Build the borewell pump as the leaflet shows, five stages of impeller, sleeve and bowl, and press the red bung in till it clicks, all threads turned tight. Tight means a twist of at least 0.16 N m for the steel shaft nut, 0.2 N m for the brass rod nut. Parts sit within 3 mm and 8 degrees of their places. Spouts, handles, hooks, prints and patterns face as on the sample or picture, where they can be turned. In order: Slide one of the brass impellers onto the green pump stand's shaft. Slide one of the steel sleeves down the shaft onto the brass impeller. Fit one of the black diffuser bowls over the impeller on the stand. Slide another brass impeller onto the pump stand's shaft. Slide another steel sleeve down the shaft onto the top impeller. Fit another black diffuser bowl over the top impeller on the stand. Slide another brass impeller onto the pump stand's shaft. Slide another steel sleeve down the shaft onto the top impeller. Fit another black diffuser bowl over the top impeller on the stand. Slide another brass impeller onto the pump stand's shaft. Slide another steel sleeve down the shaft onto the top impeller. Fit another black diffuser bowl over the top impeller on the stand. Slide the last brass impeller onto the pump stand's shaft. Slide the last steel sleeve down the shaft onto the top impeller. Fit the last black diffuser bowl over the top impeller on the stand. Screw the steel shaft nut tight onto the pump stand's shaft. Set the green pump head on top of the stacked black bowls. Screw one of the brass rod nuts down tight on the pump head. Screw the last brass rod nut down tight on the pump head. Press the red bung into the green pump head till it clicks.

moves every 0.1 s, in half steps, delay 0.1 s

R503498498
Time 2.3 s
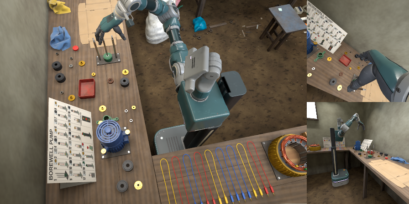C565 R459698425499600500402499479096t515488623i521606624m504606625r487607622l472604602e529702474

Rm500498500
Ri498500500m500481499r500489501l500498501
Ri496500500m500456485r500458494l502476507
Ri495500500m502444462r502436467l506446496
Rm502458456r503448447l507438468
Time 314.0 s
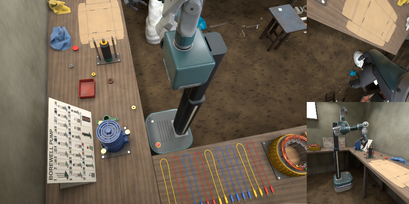C565 R488752547575565513435568535053t515500625i515593626m506543575r490540566l479539560e544712510

R489508525502524485500
R489508525500524484500
R488506523499524487500
R490506522499524487500
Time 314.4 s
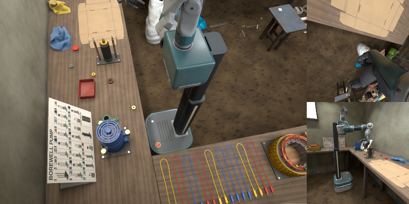C565 R486753552583556499451574545053t515500625i515593626m506543575r490540566l479539560e533707513

R494506520498520489500
R493502516498516492500
R497500511500510496500
R499500505501506497500
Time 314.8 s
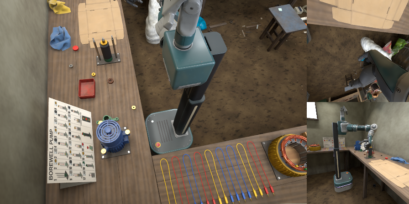C565 R484754556586550486463578550053t515500625i515593626m506543575r490540566l479539560e525703515

hold
hold
R502498496500500500500
hold
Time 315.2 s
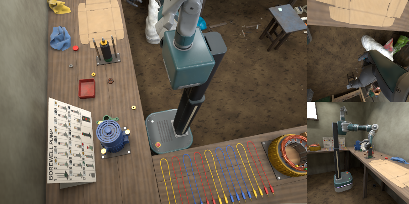C565 R484754556586549484465579551053t515500625i515593626m506543575r490540566l479539560e524703515

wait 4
R505498497
hold
hold
hold
R510498497501502502500
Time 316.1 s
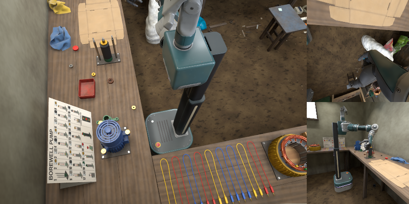C565 R484754556586549484465579551053t515500625i515593626m506543575r490540566l479539560e524703515

R520500498500506504500
R537500499502512508500
R551500500503518512500
R570502500503524517500
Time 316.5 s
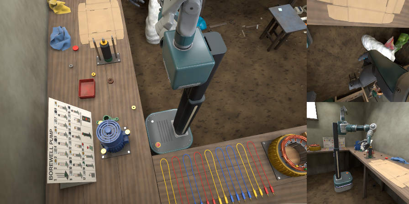C565 R490755556582554479464576555053t515500625i515593626m506543575r490540566l479539560e531707513

R583502502505528520500e577534481
R591502504506532522500e585532475
R594500504507532524500e582532469
R594502502507532524500e580532461
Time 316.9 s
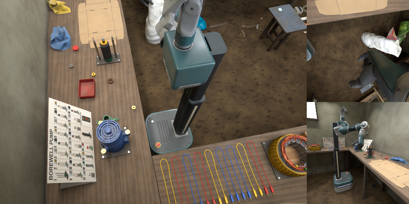C565 R508756557566567465466568565053t515500625i515593626m506543575r490540566l479539560e549715508

R593504500507530524500
R593504500507530524500
R592504501509530523500
R592502501510528524500
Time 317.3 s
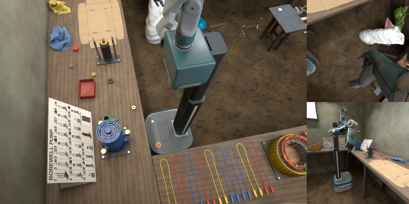C565 R527757557544579457470558576053t515500625i515593626m506543575r490540566l479539560e565721498

R593504500510528524500
R592504498510528524500
R591504499510526524500
R591504499511524526500
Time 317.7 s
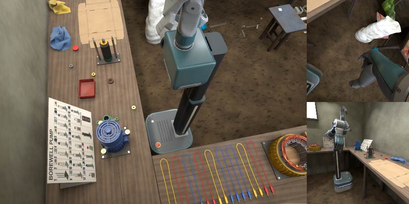C565 R545759558520588456477547585053t515500625i515593626m506543575r490540566l479539560e576727487

R592504498511524526500
R594504497513526525500
R591504496513524525500
R591506496513524525500
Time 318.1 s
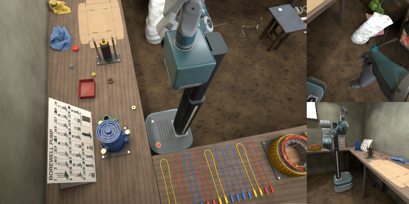C565 R564760558495593463485536592053t515500625i515593626m506543575r490540566l479539560e582731476

R591506496515522526500
R591506496515522526500
R591506496515520526500
R590504497516520523500
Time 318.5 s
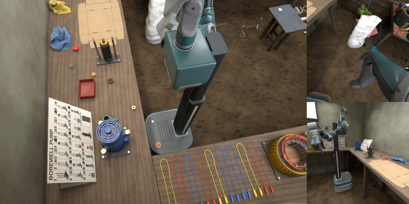C565 R582762558473593475494525597053t515500625i515593626m506543575r490540566l479539560e586733469

R585504498517518520500
R572504496514516520500
R558504495512512516500
R537502496509508511500
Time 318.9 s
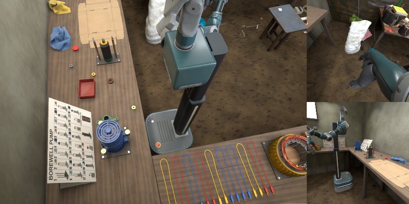C565 R598763559457590488502514599053t515500625i515593626m506543575r490540566l479539560e588732466

R524500497506506506500
hold
hold
R498498497
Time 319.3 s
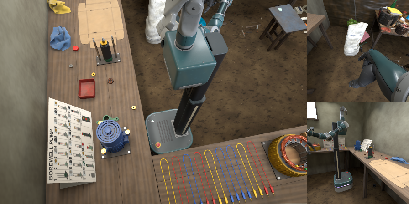C565 R601763559454589491504512599053t515500625i515593626m506543575r490540566l479539560e589732466

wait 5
R495498499
hold
hold
hold
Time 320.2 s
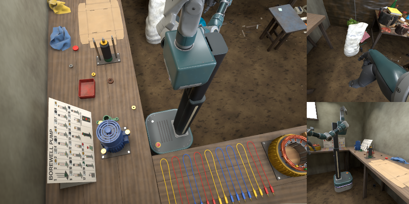C565 R601763559455589491504512599053t515500625i515593626m506543575r490540566l479539560e588732466

hold
R498502497
R498508497e497510507
R498514497e497518507
R498520497e500524507
R498526497e500526507
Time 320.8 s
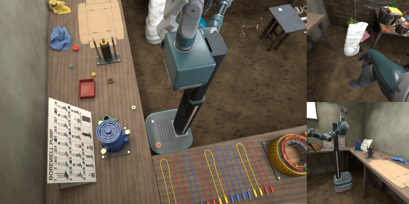C565 R601766559455589491504512599053t515500625i515593626m506543575r490540566l479539560e588736466

R498534497e499534505
R496540498e499538505
R497546499e499540505
R499552498e499542505
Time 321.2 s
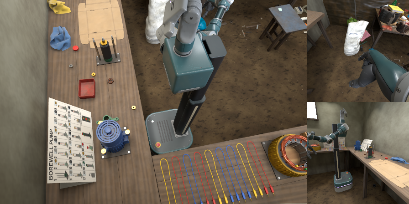C565 R600775559455589491504512599053t515500625i515593626m506543575r490540566l479539560e588744466

R498550497e499544505
R498544497e499544505
R498542497e499542505
R499542498e499540505
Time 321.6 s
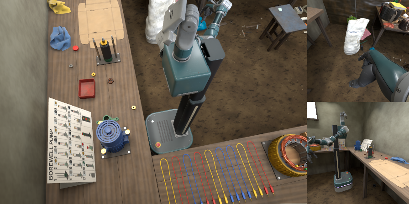C565 R600785559454589491504512599053t515500625i515593626m506543575r490540566l479539560e588753466

R499542498e499540505
R499538498e500540504
R498540497e500542504
R498542497e500542504
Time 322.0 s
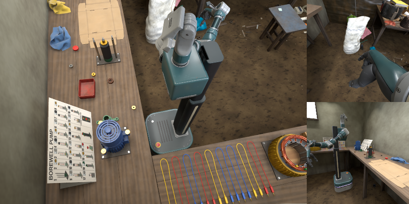C565 R601794559455589491504512599053t515500625i515593626m506543575r490540566l479539560e588762466

R498546497e499542505
R499542498e499540505
R499540498e499540505
R498542497e500540504
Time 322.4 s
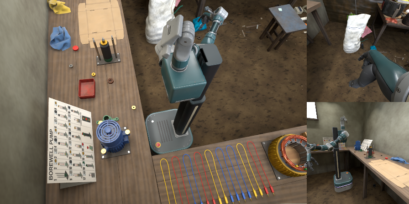C565 R601803559454589491504512599053t515500625i515593626m506543575r490540566l479539560e588772466

R498542497e499540503
R498540497e499540505
R499540498e499540505
R497540499e500540504
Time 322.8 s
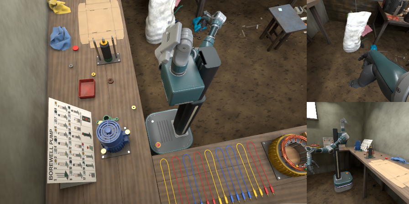C565 R601812559454589491504512599053t515500625i515593626m506543575r490540566l479539560e588780466

R499540498e500540504
R498542497e499542505
R498542497e498542504
R497540499e500540504
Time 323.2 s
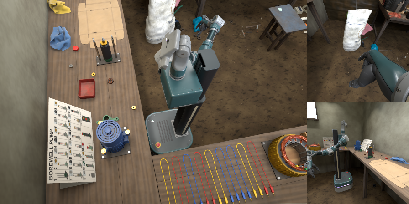C565 R600822559454589491504512599053t515500625i515593626m506543575r490540566l479539560e588790466

R499542498e500540504
R499542498e500540504
R498540497e500542504
R498542497e499544505
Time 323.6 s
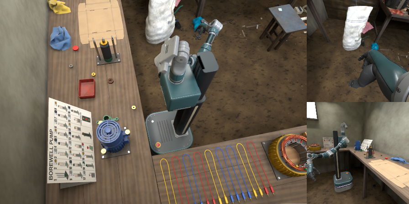C565 R600830559454589491504512599053t515500625i515593626m506543575r490540566l479539560e588798466

R498542497e499542505
R499542498e499540505
R499540498e500540504
R499540498e500542504
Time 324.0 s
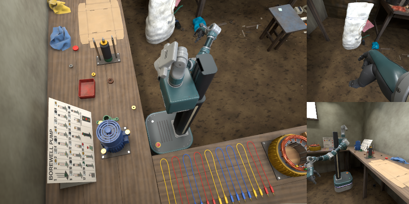C565 R600840559454589491504512599053t515500625i515593626m506543575r490540566l479539560e588808466

R499540498e500542504
R499544498e500542504
R499544498e499542503
R499544498e499542503
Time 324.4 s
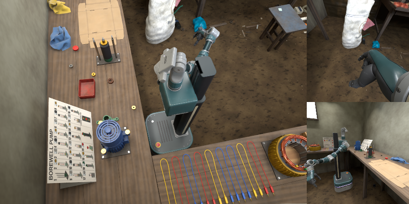C565 R600849559455589491504512599053t515500625i515593626m506543575r490540566l479539560e588817466

R499542498e498542504
R498540497e498542504
R498538497e499540503
R499534498e500538504
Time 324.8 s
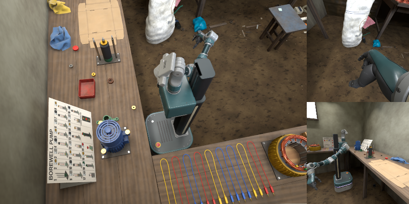C565 R600857559454589491504512599053t515500625i515593626m506543575r490540566l479539560e588826466

R499528498e503536505
R497522499e500528504
R499516498e500518504
R499508498
